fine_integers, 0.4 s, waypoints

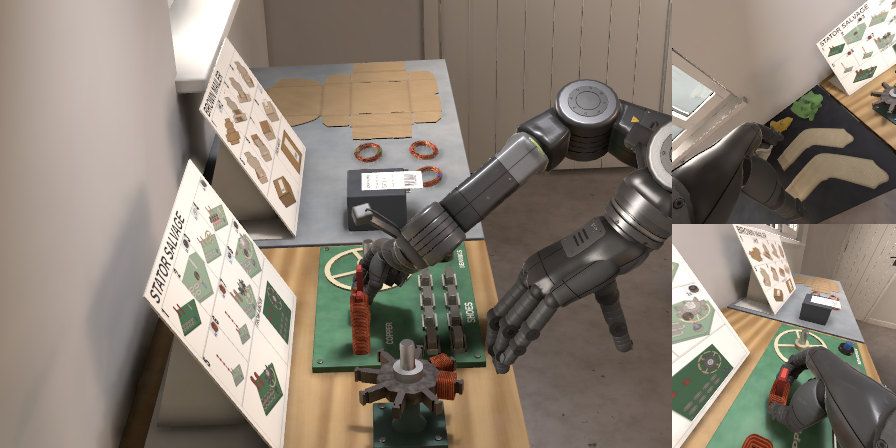R 708 -331 59, 49 -3 -87, -4 -100 2, 30, tips 15 24 124, 24 69 125, 6 69 125, -10 43 56, -22 41 51. L 528 283 359, -1 0 -100, -100 0 1, 96, tips 15 12 123, 21 -106 124, 4 -106 125, -13 -107 122, -28 -104 102. Base. Camera 723 1145 939, 1 -89 -45, -100 1 -5
70784,-33150,5895,30130,-481,7854,2979,1478,2380,12405,2390,6856,12527,634,6863,12517,-994,4319,5571,-2168,4140,5103,52822,28257,35943,22199,-22178,-76,9600,1507,1200,12308,2109,-10566,12424,398,-10619,12530,-1253,-10690,12154,-2813,-10437,10222,0,0,0

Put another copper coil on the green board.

70700,-33140,5179,30127,-478,7887,3546,1482,2046,12414,2411,7169,12524,661,7179,12523,-1007,4348,5546,-2128,4139,5106,52746,28244,36007,22198,-22182,-55,9600,1507,1200,12308,2109,-10564,12424,398,-10618,12530,-1253,-10690,12154,-2813,-10437,10222,-5,-1,0
